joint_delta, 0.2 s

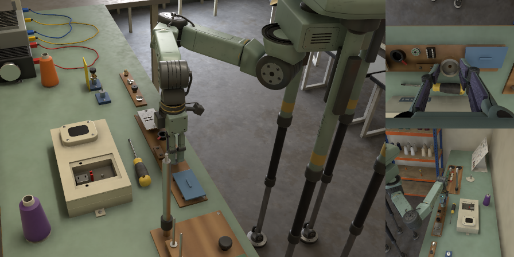R joints 40 94 -78 129 -79 97 -103, 558 150 867, 0 0 -100, -22 98 0, 42. Torso joints 615. Base. Camera 668 1017 1626, -15 -78 -61, -99 16 4

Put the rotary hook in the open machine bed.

R481536524431535512459492 B500500500
